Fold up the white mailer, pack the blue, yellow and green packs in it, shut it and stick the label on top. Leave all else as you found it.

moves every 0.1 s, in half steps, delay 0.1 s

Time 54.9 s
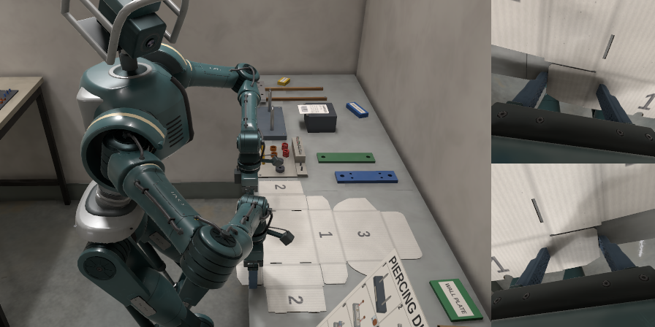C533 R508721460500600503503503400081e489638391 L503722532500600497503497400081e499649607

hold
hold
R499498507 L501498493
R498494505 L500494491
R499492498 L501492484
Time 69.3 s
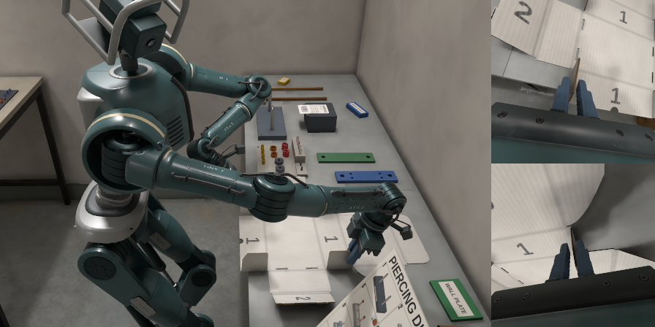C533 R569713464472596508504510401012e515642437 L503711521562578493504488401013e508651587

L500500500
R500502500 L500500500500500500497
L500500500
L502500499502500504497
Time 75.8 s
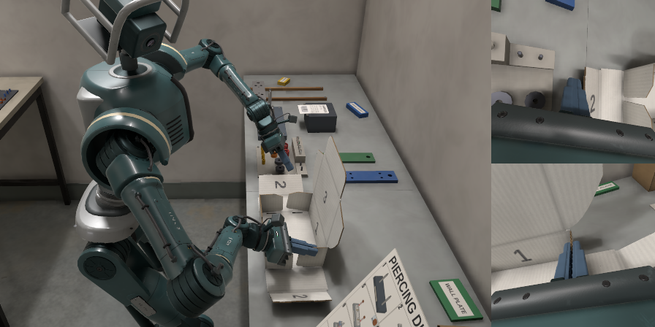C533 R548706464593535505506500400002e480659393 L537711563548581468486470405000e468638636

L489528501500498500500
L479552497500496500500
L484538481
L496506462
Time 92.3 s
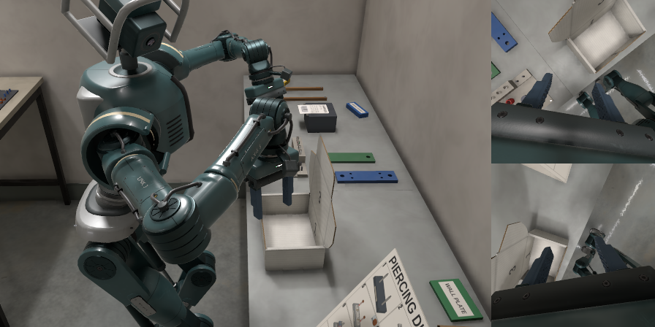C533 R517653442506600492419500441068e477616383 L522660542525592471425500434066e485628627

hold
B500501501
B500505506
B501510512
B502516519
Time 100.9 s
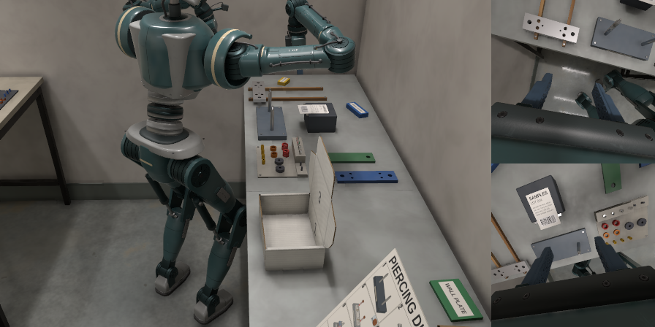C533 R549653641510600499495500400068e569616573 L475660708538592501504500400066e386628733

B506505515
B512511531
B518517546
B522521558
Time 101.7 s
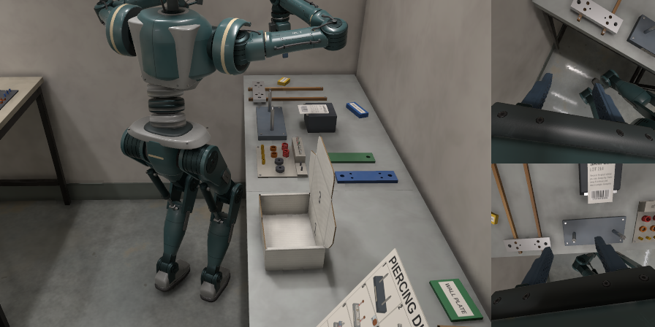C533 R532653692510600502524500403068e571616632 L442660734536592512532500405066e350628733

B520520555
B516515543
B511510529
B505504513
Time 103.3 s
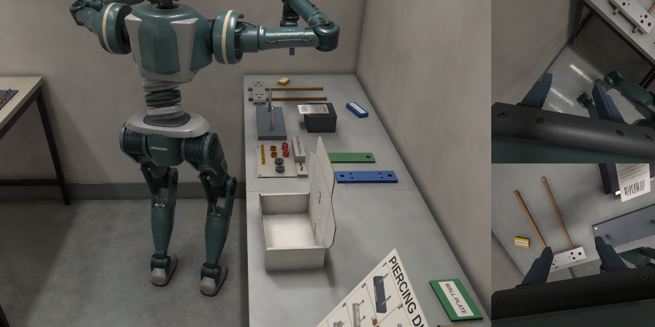C533 R551660707508600502484503401068e569622638 L424660743534592517545500411066e332628730

R621524475503558503500
R621526475505558502500
R621526475504558500500
R619528476503558501500
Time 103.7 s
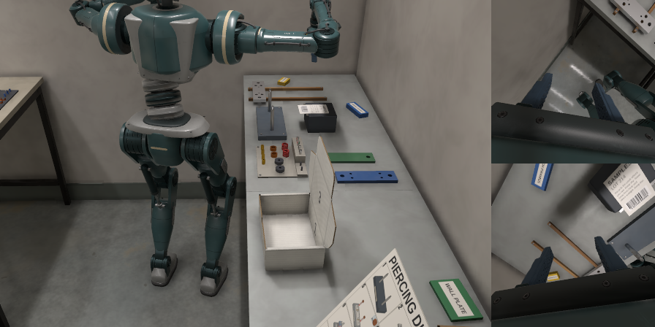C533 R581666700506600502439505421068e567625626 L424660743534592517545500411066e332628730

R608544481503552501500
R595564482503544501500
R582584486503536501500
R570600490502530499500
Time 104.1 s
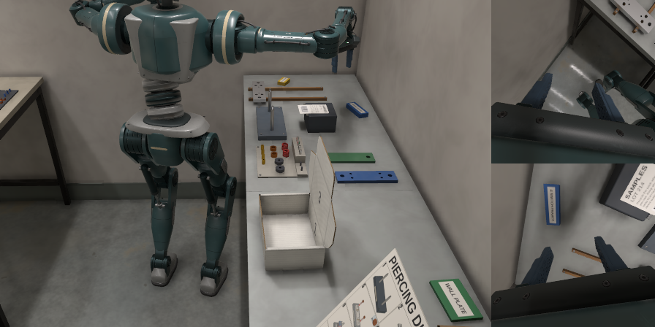C533 R602679695504600501416504446068e567625627 L424660743534592517545500411066e332628730

R564606490502528499500
R559600490504526500500
R548578493504520500500
R531554496502514499500
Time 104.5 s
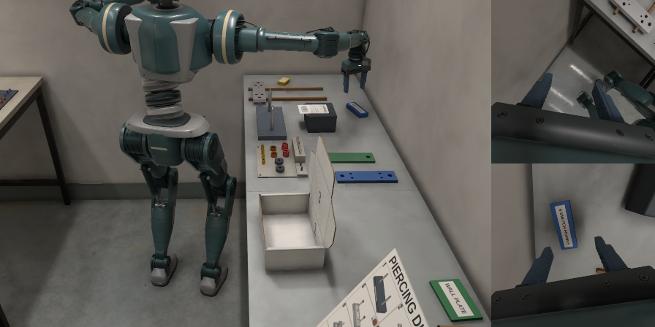C533 R615700692504600502407505464068e568628633 L424660743534592517545500411066e332628730

R514528502
hold
R499500503
hold
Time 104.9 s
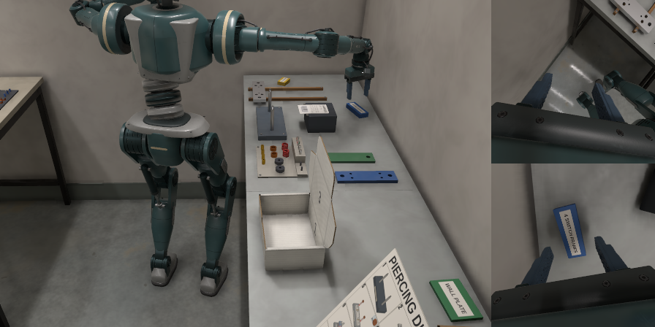C533 R617703692505600502406505467068e568629635 L424660743534592517545500411066e332628730

R500506500500500500497
R504538500
R509570500500498500497
R506574499
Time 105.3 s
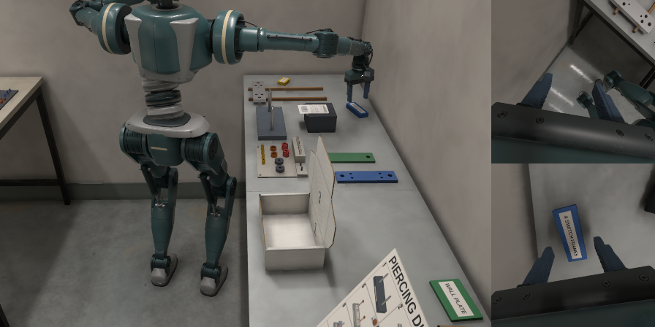C533 R618711692505600502406505466062e569631639 L424660743534592517545500411066e332628730

R502560499500498500497
R498536501
R500516500500500500497
R500504500
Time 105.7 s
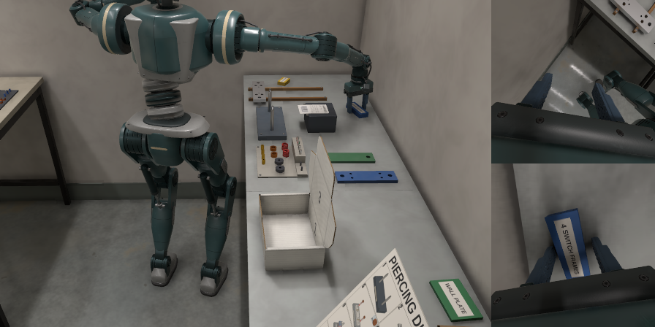C533 R618720692505600502406505465056e568634642 L424660743534592517545500411066e332628730

R500500500500500500497
hold
R500500500500500500497
hold
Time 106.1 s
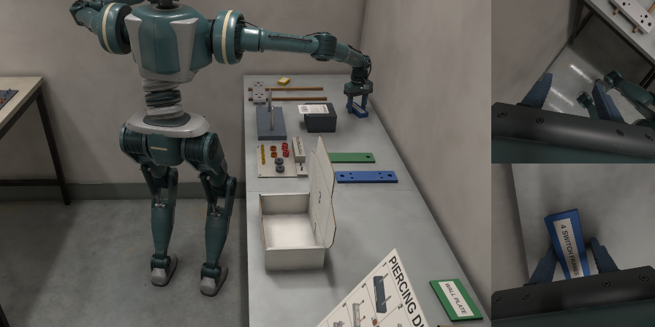C533 R618720692505600502406505465050e568634642 L424660743534592517545500411066e332628730

R500500500500500500497
hold
R500500500500500500497
hold
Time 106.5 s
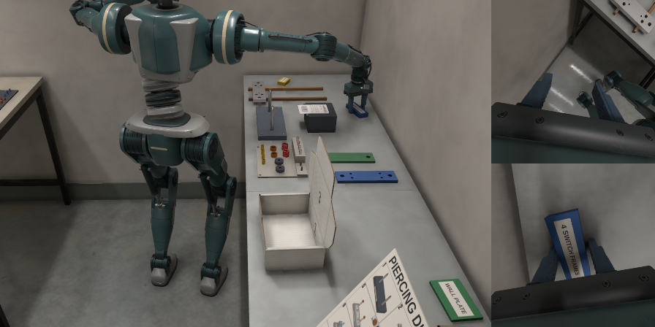C533 R618720692505600502406505465045e568634642 L424660743534592517545500411066e332628730

R500500500500500500497
hold
R500500500500500500497
hold
R500496500
R498478501
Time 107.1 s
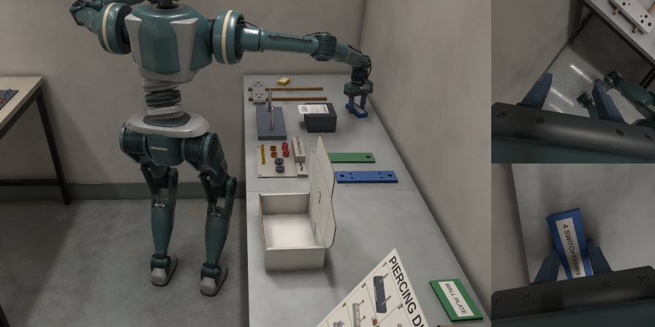C533 R618720692505600502406505465042e568634642 L424660743534592517545500411066e332628730

R494452501
R483420501500496500500
R471394504500492500500
R457386507500488500500
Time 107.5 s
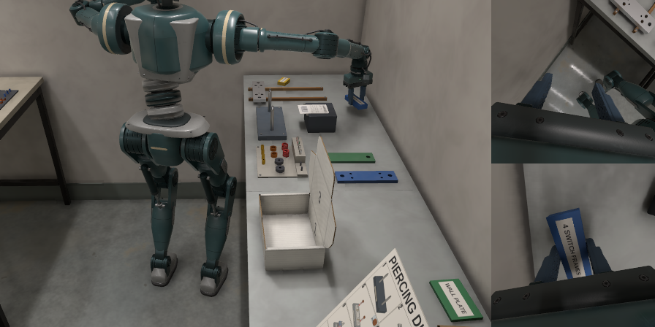C533 R615704693505600502407505463042e568629634 L424660743534592517545500411066e332628730

R445388510500482500500
R435394512498474501500
R427400514498468501500
R415412515499460503500
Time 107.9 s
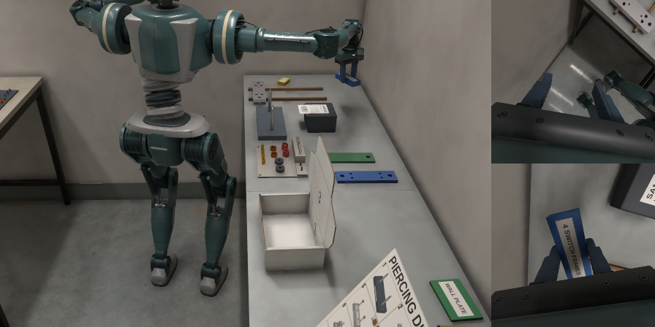C533 R601681695505600502416506447042e567625626 L424660743534592517545500411066e332628730

R401426519497452503500
R393436521496448502500
R387444523496446502500
R383456523497444503500
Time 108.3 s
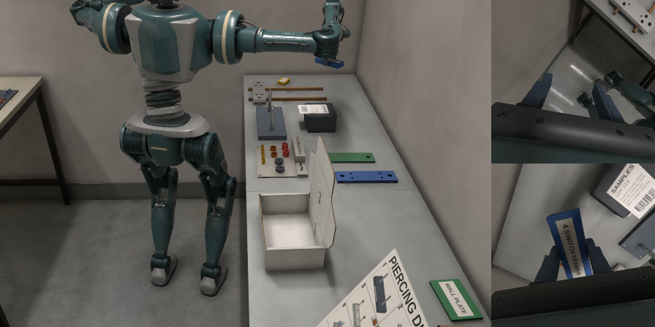C533 R579666699504600502441504419042e567624625 L424660743534592517545500411066e332628730

R377470524497444503500
R375476525497444503500
R373480526497442503500
R373480526497442503500e505492564 Le501500502
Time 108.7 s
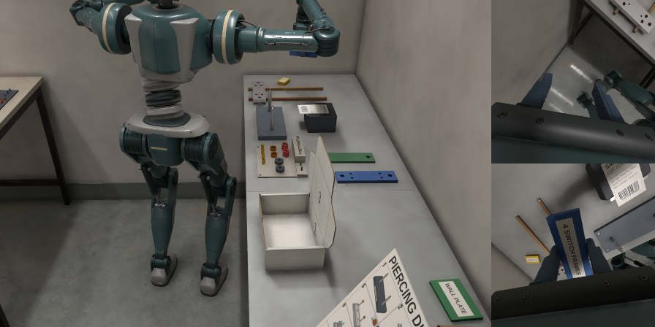C533 R553660705502600502479502402042e568624633 L424660743534592517545500411066e332628730

R375480525497444503500e501486574
R377480524497446503500
R382484521497448503500
R406486517497458503500
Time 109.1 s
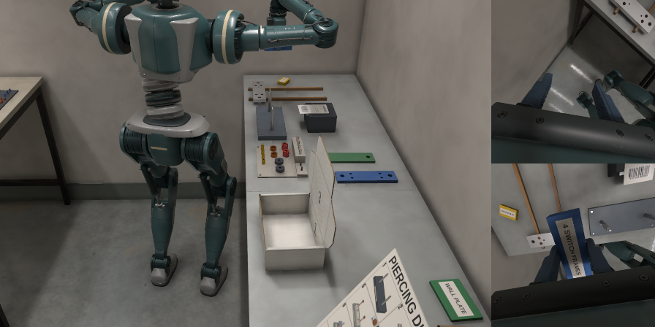C533 R527656710501600501519501402042e568622651 L424660743534592517545500411066e333628730

R437490511499472503500
R469494505499486503500
R490498502
hold
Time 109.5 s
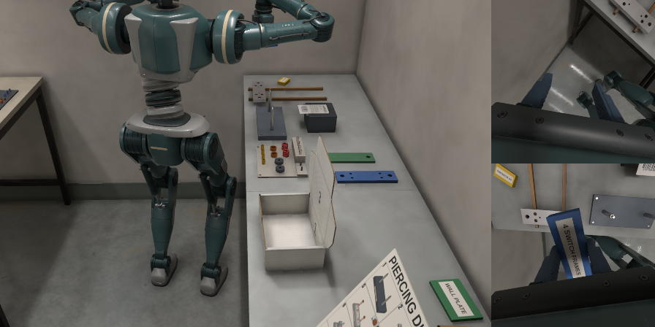C533 R518654711500600500532500405042e567621658 L424660743534592517545500411066e333628730

hold
hold
B500500495
B499499488
B499499479
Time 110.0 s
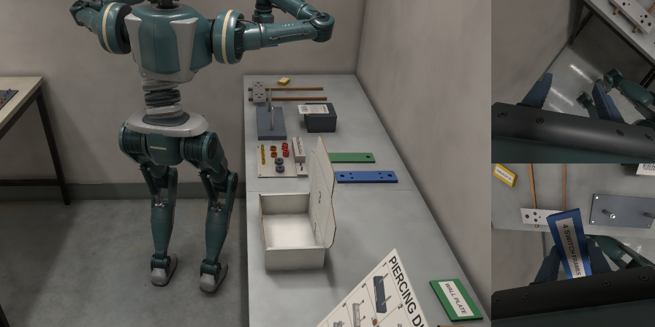C533 R519654711500600500531500405042e567621656 L425660743534592517544500410066e334628731

B499498471
B498498463
B498498455
B497498448
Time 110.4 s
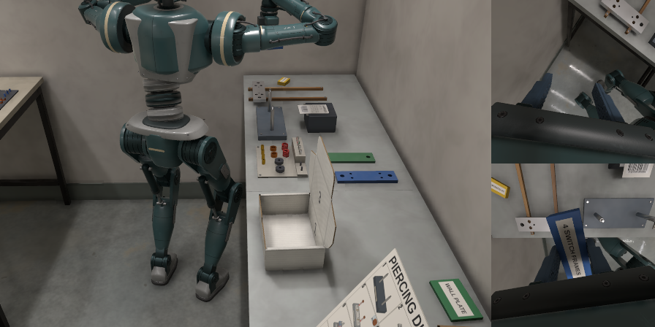C533 R526654701500600500522500402042e568621641 L435660743536592513535500406066e345628740

B497497441
B497497436
B497496431
B497496426
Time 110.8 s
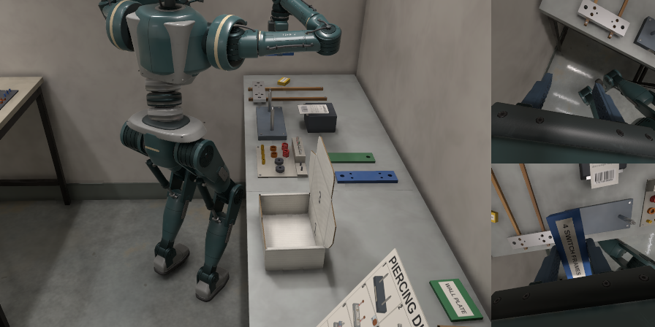C533 R536654682500600500504500400042e566621613 L454660739538592507518500402066e366628754

B496496422
B496497420
B496496419
B496496418
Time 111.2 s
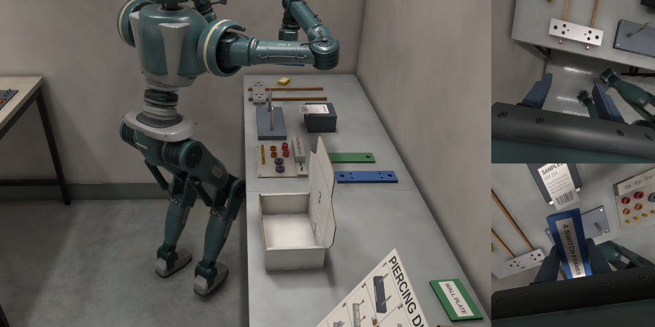C533 R543654654500600500480500402042e557621580 L477660729538592498494500400066e396628764

B496496417
B496496418
B497496421
B497497424
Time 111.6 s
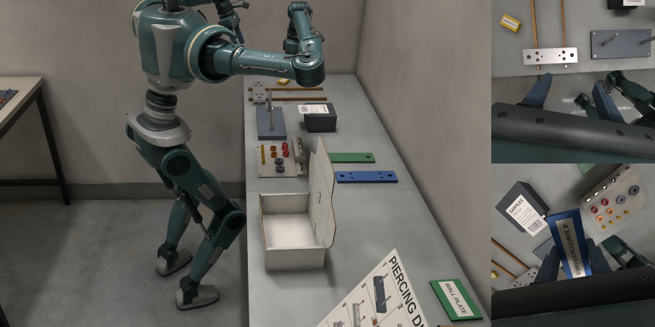C533 R544654624500600500457500410042e539621549 L499660713536592488469500405066e428628768

B497497427
B496497431
B497497437
B497497443
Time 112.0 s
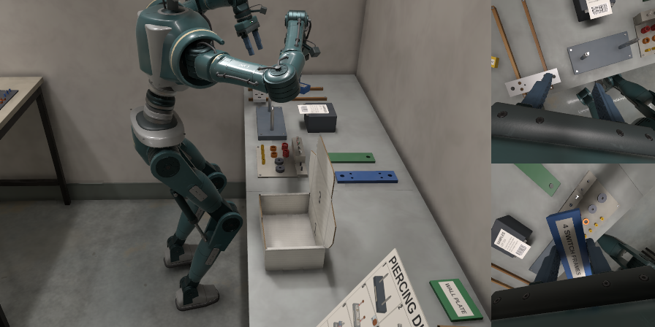C533 R538654599500600500438500421042e518621528 L513660696533592481450500414066e455628764

B498497450
B498498457
B499498464
B499499472
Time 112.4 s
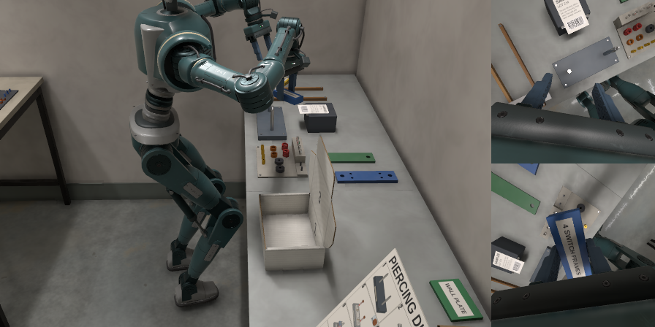C533 R532654584500600500428500430042e505621518 L520660684530592477439500421066e469628760

B499499481
B499499490
hold
hold
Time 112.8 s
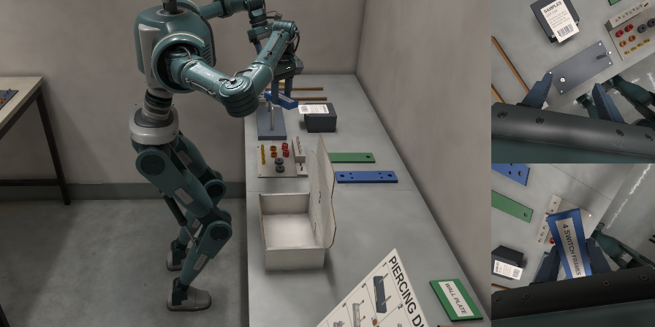C533 R529654578500600500424500435042e498621513 L523660677529592475434500425066e476628757

hold
hold
hold
L506506522501498502520
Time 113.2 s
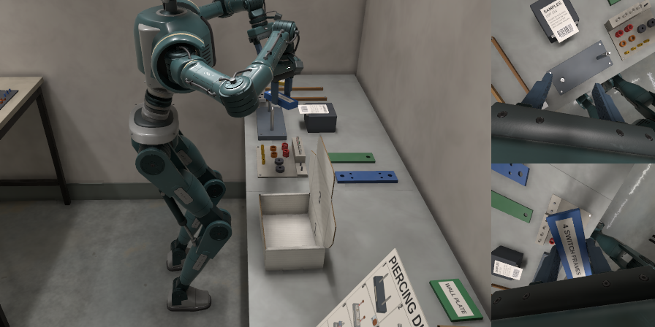C533 R529654578500600500424500435042e498621513 L523660678529592475434500425066e476628757

L512512550504496505500
L517518585507494510500
L523524611508492512500
L527528626509490514500
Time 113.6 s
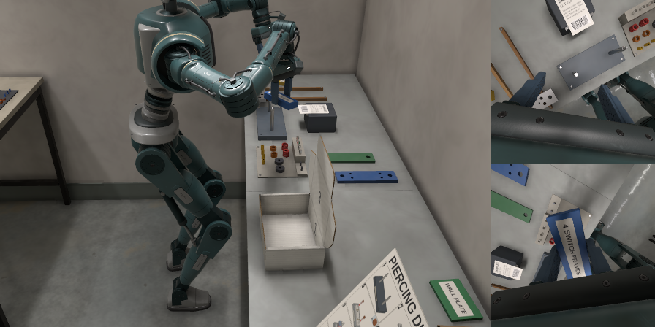C533 R529654578500600500424500435042e498621513 L527663694524595480437499422086e467629762

L528530628510490513500
L528530628511490515500
L528528628511490515500
L528528628510490513500e493494503
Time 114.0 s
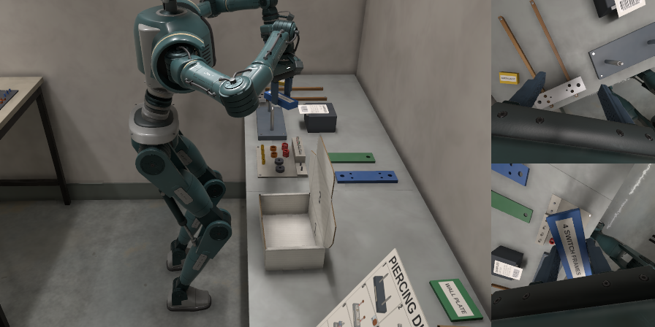C533 R529654578500600500424500435042e498621513 L532669718516598487442498418086e461630764

L528530628510490513500
L527534624510492513500
L525546616510492511500
L524570599509492509500
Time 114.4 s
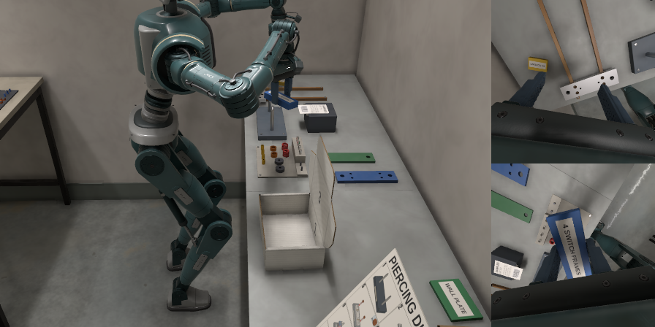C533 R529654578500600500424500435042e498622513 L539678749506600495449498414086e462631764

L521590583508494507500
L519602575507496506500
L518604567
L514584549503498503500
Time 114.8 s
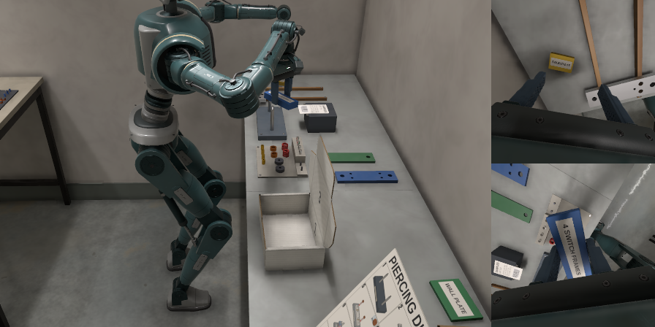C533 R529654578500600500424500435042e498622513 L542699766501600499452499412086e467637761

L511556533
L507528515
hold
L502500499
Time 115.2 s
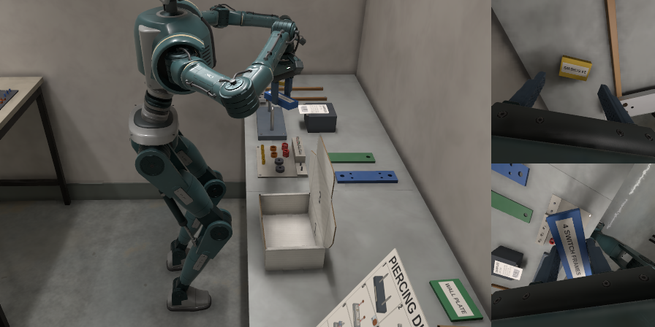C533 R529654578500600500424500435042e498622513 L544706770500600500452500412086e470640759

hold
L502506499500500500497
L504536494e512508492
L506568489500502500497e516520486
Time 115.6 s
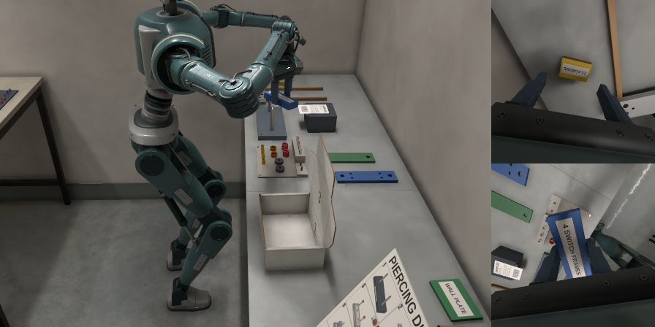C533 R529654578500600500424500435042e498621513 L544709770500600500452500412083e471640758

L505574491
L501558497500500500497
L500532500
L500514500502500499497
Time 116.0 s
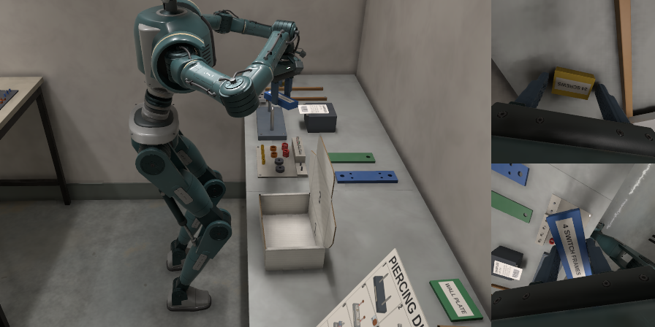C533 R529654578500600500424500435042e498621513 L544721769500600500452499412077e473645756

hold
L500502500500500500497
hold
L500500500500500500497
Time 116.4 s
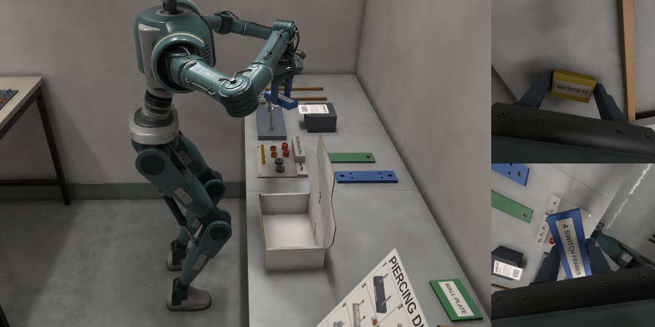C533 R529654578500600500424500435042e498621513 L544722769500600500452500413071e474646756

hold
L499500503500500500497
L500500500
L500500500500500500497
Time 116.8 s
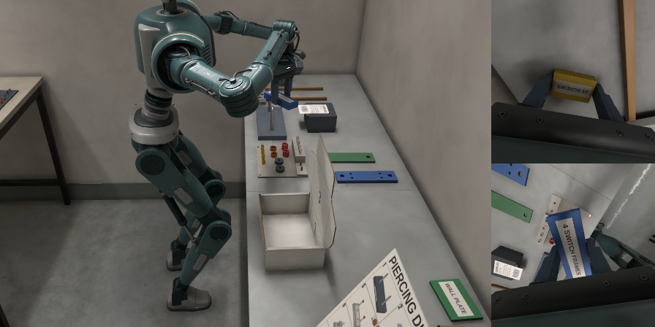C533 R529654578500600500424500435042e498621513 L544722769500600500452500413065e474646756

hold
L500500500500500500497
hold
L500500500500500500497
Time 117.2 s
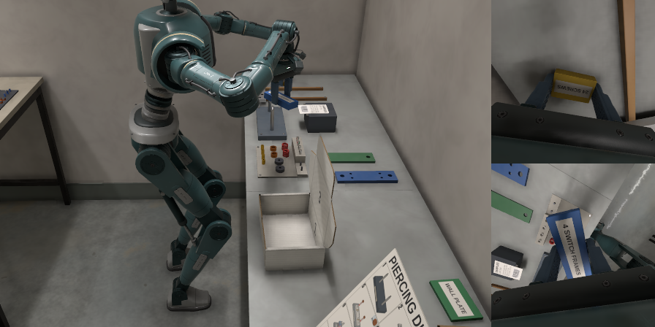C533 R529654578500600500424500435042e498621513 L544722769500600500452500413059e474646756

hold
L500496500
L499478498
L497454495
L492424484500498500500
L488400470500496500500
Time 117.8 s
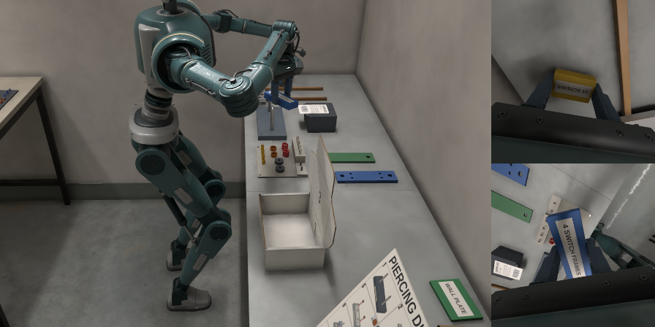C533 R529654578500600500424500435042e498621513 L544716768500600500452500412059e471642758

L485392454500494500500
L483394440498492501500e479460516
L483404429498490501500e484464512
R501500502500498500500 L480416419500488500500
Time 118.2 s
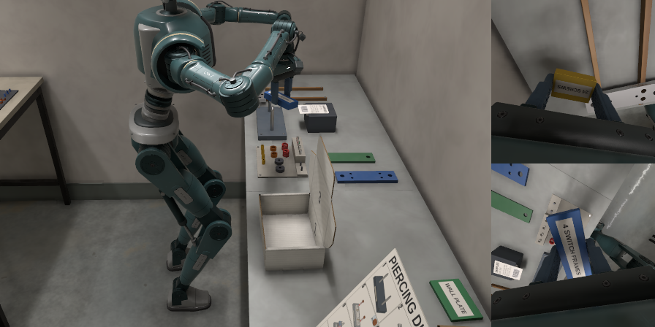C533 R529654578500600500424500435042e498621513 L541693757500600500456500410059e465634762

R499506507500490500500 L478436404498486501500
R499514516500480500500 L478456391498484501500
R499526531500462500500 L479468382498482501500
R500536544500446500500 L478472380498482501500
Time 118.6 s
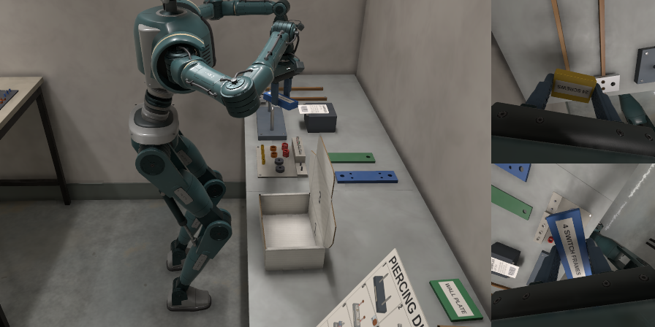C533 R529656579500600500429500429042e499622514 L537681739501600500465501406059e465632762

R500544548500438500500 L477474378498482501500e540496482
R499546551502436499500 L477476378498480501500e545492479
R498544549502436499500 L473484380498478501500
R499540547500442500500 L471492379498478501500
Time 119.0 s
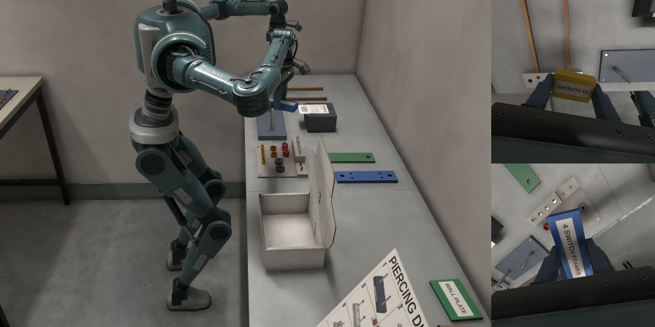C533 R529666591500600500472500404042e508626522 L531675710500600500480500402059e475631757

R499528536500456500500 L469496380498476501500
R499518522500472500500 L470498388498476501500
R498510510500486500500 L475500412500482500500
L484500441500488500500
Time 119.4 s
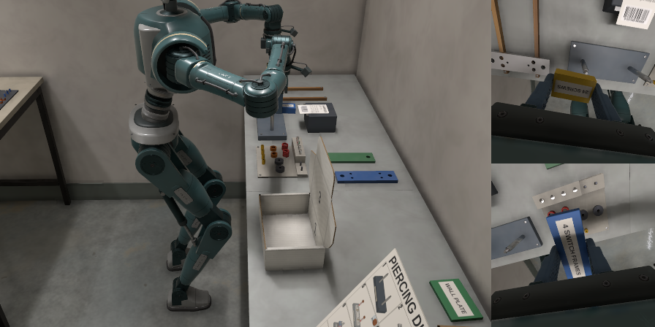C533 R529672598500600499501499400042e512628526 L524674685500600500497500400059e488633748

L493500470498494501500
hold
L500500500
hold
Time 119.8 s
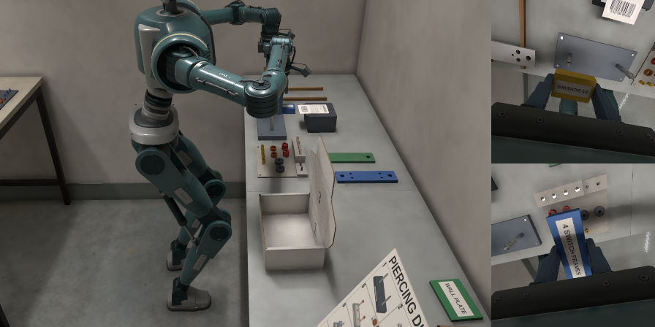C533 R529672598500600499501499400042e512628526 L523674680500600500501500400059e490633746

hold
B500499500
B499496500
B498493501
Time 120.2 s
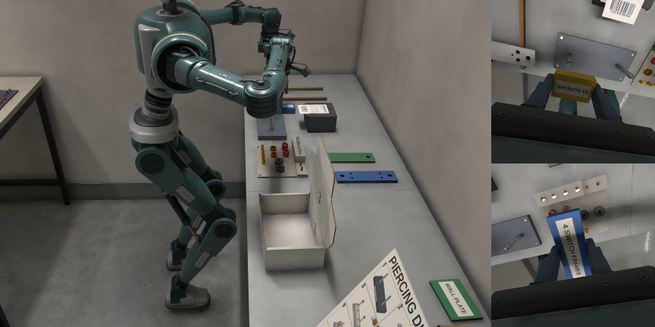C533 R529672597500600499501499400042e512628525 L523674679500600500501500400059e490633746

B497490501
B496488500
B496486500
B495483501
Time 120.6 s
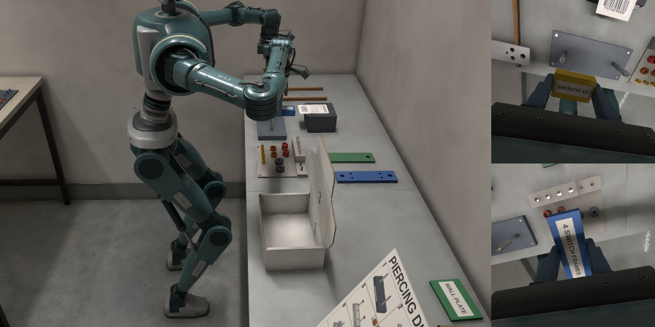C533 R528672593500600499501499400042e512628522 L522674675500600500501500400059e489633742

B494480501
B494478501
B493476501
B492474502
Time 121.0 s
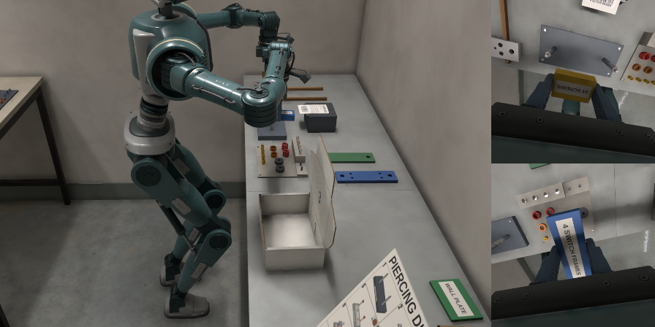C533 R527672583500600499502499400042e511628511 L520674665500600500501500400059e487633731

B492472502
B492470501
B491468501
B490466502
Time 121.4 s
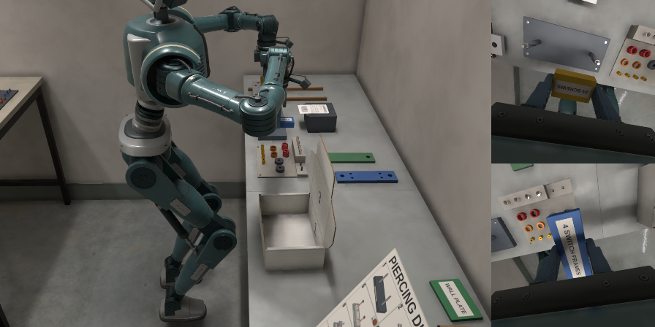C533 R526672570500600499502499400042e509628498 L519674652500600500502500400059e485633718

R500498500 B490465502
B489464501
B489463501
B489462502
